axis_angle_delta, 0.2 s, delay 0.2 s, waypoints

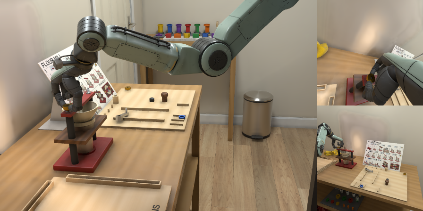R 418 633 195, 0 0 -100, 99 10 0, 13, tips 24 34 129, 23 78 131, 8 54 76, -14 52 67. Base. Camera -524 1048 582, 73 -58 -36, -63 -77 -3

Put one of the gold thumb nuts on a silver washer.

position: -0.5 0.0 0.3; rotation: -0.29 0.93 0.22 0.1; gripper: 1.4; thumb: 0.0 -0.1 -0.1; index: 0.0 0.0 0.0; middle: 0.0 -0.1 0.1; ring: 0.0 0.0 0.0
base: 0.0 0.0 0.0
